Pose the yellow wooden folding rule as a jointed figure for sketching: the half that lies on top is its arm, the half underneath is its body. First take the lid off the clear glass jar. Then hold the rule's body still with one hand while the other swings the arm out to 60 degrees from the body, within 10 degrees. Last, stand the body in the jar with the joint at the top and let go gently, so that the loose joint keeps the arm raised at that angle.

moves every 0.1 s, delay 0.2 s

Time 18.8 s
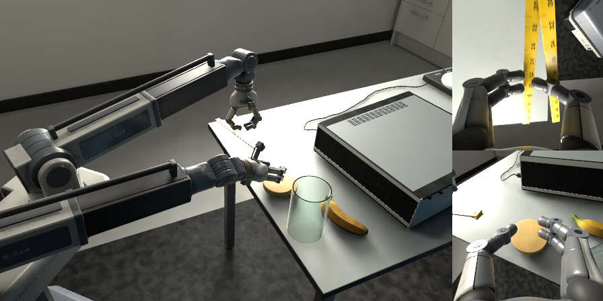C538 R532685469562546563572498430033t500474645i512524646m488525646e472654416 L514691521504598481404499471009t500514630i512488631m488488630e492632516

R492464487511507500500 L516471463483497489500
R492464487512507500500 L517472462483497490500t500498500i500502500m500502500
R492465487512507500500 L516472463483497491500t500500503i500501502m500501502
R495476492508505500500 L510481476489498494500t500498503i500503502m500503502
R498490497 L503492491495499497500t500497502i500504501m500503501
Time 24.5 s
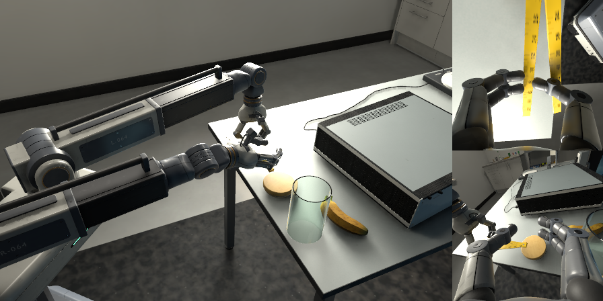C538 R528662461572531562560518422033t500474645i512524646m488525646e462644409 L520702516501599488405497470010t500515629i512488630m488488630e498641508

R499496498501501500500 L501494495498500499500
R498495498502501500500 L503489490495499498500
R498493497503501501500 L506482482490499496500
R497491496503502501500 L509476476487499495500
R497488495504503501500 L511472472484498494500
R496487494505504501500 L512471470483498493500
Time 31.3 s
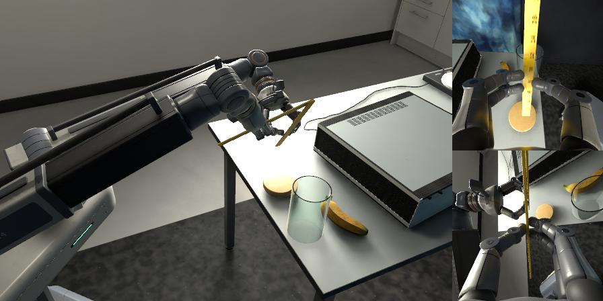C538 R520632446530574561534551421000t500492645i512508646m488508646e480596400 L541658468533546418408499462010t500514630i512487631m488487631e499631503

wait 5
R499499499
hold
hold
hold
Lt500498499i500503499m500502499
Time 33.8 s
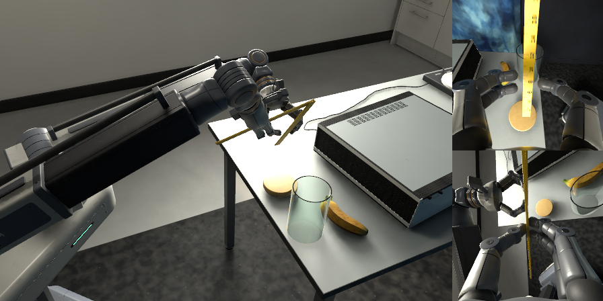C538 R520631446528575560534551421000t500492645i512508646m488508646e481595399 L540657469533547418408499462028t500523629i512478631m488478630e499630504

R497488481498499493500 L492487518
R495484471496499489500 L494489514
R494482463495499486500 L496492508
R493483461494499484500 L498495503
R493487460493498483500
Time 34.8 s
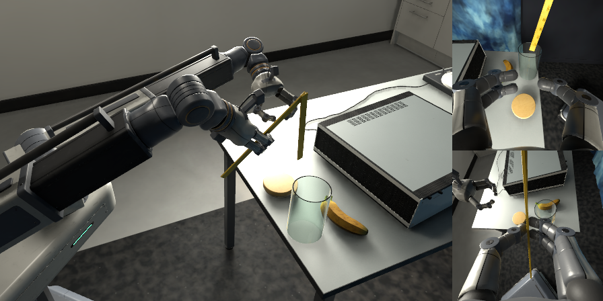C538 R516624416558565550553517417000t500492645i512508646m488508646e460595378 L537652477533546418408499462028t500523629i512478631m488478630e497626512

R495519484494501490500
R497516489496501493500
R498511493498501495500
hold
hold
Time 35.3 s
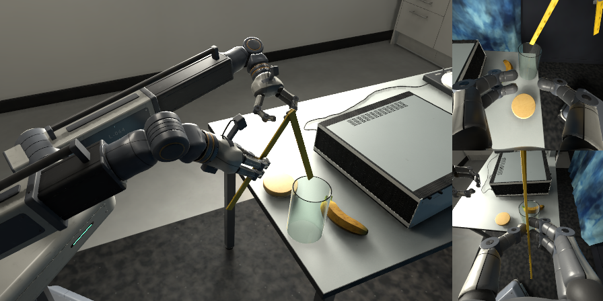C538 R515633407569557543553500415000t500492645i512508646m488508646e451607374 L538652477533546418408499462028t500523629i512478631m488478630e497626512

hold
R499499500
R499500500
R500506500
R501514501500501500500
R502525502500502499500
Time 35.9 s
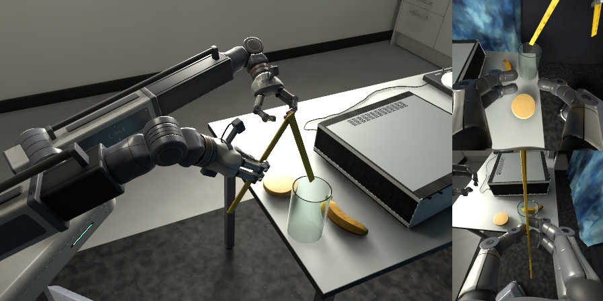C538 R515634408570557543553500415000t500492645i512508646m488508646e451608374 L537652477533546418408499462028t500523629i512478631m488478630e497626512

R503534504500503499500
R504541504499503499500
R506544504499502499500
R506545504
R505544504
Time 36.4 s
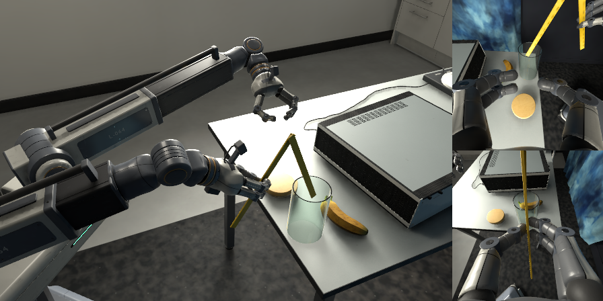C538 R518652410572557540549499413000t500492645i512508646m488508646e451624377 L537652477533546418408499462028t500523629i512478631m488478630e497626512

R504539503
R504534502
R503525501
R502517501
R501512501
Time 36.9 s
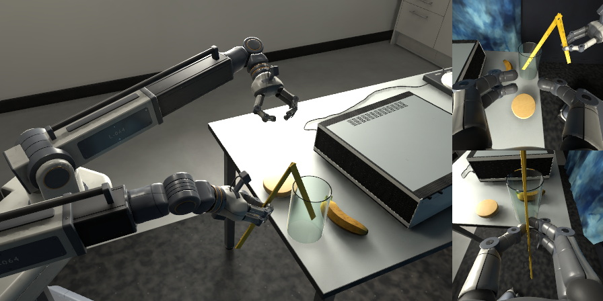C538 R521672412572557540549499413000t500492645i512508646m488508646e453640379 L538652477533546418408499462028t500523629i512478631m488478630e497626512

R500510500
R500508500
R500506500
R500503500
hold
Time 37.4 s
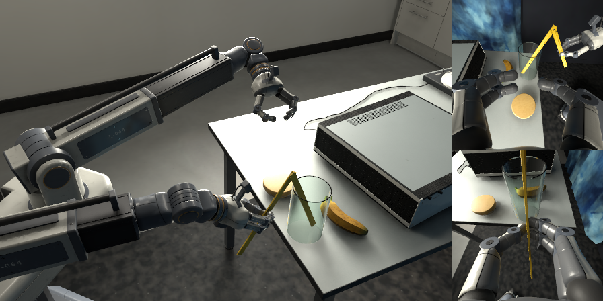C538 R522678412572557540549499413000t500492645i512508646m488508646e454644380 L538652477533546418408499462028t500523629i512478631m488478630e497626512

R499499499
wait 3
R499498499
hold
hold
R499498499
hold
hold
Rt500505498i500495498m500496499
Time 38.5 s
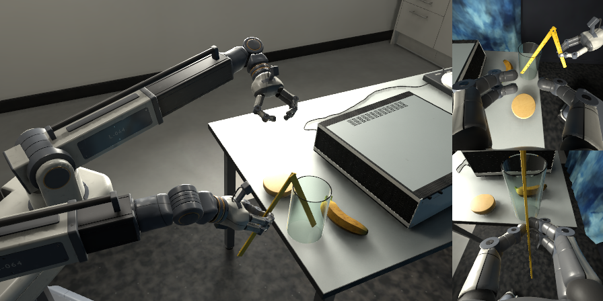C538 R522678412572557540549499413000t500492645i512508646m488508646e454644380 L538652477533546418408499462028t500523629i512478631m488478630e497626512

Rt500501500i500499500m500499500
Rt500498500i500502500m500501500
Rt500497500i500503500m500503500
Rt500496499i500504499m500504499
Rt500492500i500508500m500508500
Rt500489500i500511500m500510500
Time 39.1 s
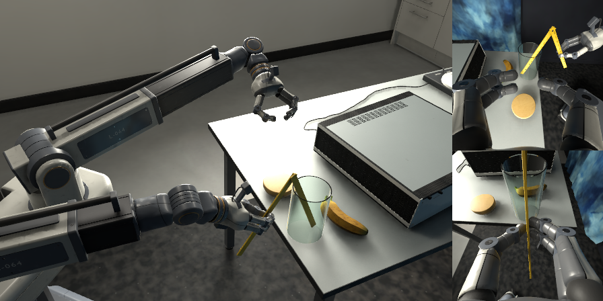C538 R522678412572557540549499413005t500489645i512511646m488511646e454644380 L538652477533546418408499462028t500523629i512478631m488478630e497626512

Rm500509501
Rt500494500
hold
R496496497
R491492494
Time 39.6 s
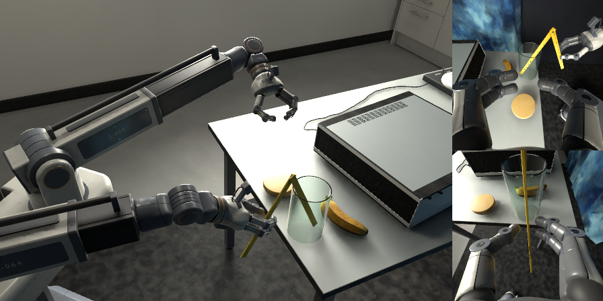C538 R522678412572557540549499413027t500477645i512521646m488521647e454644380 L538652477533546418408499462028t500523629i512478631m488478630e497626512

R483485490
R475479487
R470476484
R469476483
R473478486
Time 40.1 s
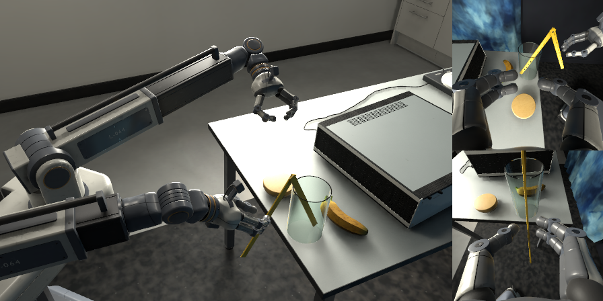C538 R512671407572557540549499413027t500477645i512522646m488522647e445639375 L537652477533546418408499462028t500523629i512478631m488478630e497626512

R480483490
R488490493
hold
hold
hold
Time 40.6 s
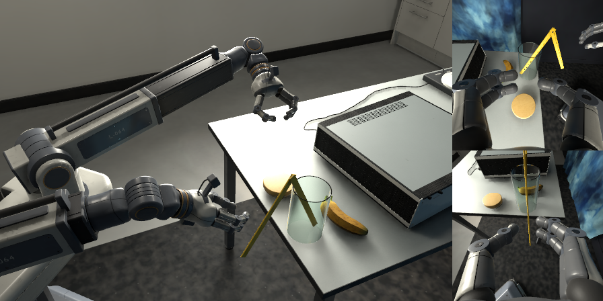C538 R503664402572557540549499413027t500477645i512522646m488522647e436633370 L537652477533546418408499462028t500523629i512478631m488478630e497626512

hold
hold
hold
hold
hold
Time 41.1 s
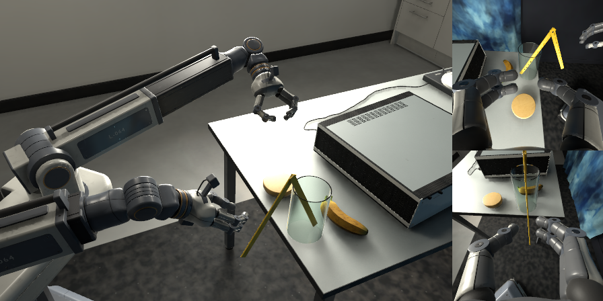C538 R504664402572557540549499413027t500477645i512522646m488522647e436634371 L537652477533546418408499462028t500523629i512478631m488478630e497626512

hold
hold
hold
hold
hold
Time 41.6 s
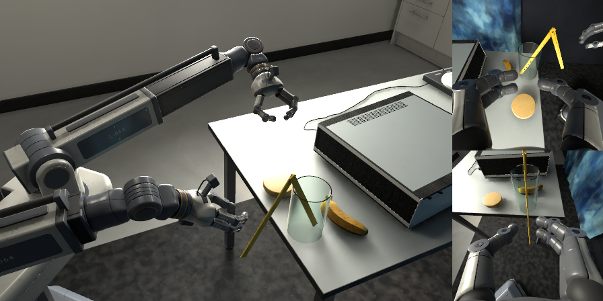C538 R504664402572557540549499413027t500477645i512522646m488522647e436634371 L537652477533546418408499462028t500523629i512478631m488478630e497626512

done
